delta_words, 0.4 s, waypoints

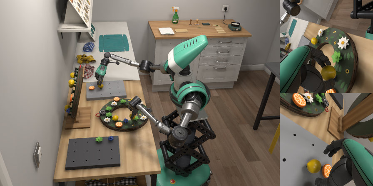R -297 1171 1909, -27 96 3, -13 0 -99, 63, tips 15 8 124, 24 85 125, 6 86 125, -10 40 66, -22 39 59. L -22 1151 1444, -28 96 7, -27 -1 -96, 32, tips 15 -23 124, 23 -69 126, 7 -69 125, -11 -43 56, -22 -42 51. Base. Camera 1271, 1 56 83, 100 -2 0

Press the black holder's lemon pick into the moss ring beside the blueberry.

R right 0 tipaway 0 open 1i500501500m500500500r500500499l500500500 L right 6 away 4 cw 1 close 15t500492499i500503499m500504499r500500500l501501501 B500500500
